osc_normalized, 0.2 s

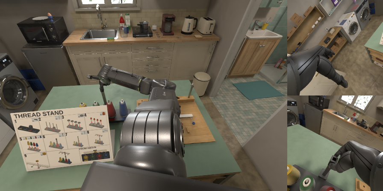R 430 -674 206, 32 8 -94, 25 -97 0, 7, tips 12 25 104, 13 52 105, 6 37 54, -8 33 50, -17 32 46. L 447 157 581, 0 0 -100, -100 0 0, 81, tips 13 10 103, 18 -89 104, 3 -90 105, -11 -90 102, -24 -88 86. Base. Head -80 42. Camera 67 -84 728, 13 -73 -67, -98 -17 0

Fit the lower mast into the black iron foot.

[0.000, -0.001, -0.047, 0.000, 0.000, 0.000, 1.00, 0.000, 0.000, 0.000, 0.000, 0.000, 0.000, 0.000, 0.000, 0.000, 0.000, 0.000, 0.000, 0.000, 0.000, 0.000, 0.000, 0.000, 0.000, 0.000, 0.000, 0.000, -1.00, 0.000, 0.000, 0.000, 0.000, 0.000, 0.000, 0.000, 0.000, 0.000, 0.000, 0.000, 0.000, 0.000, 0.000, 0.000, 0.000, 0.000, 0.000, 0.000, 0.000]
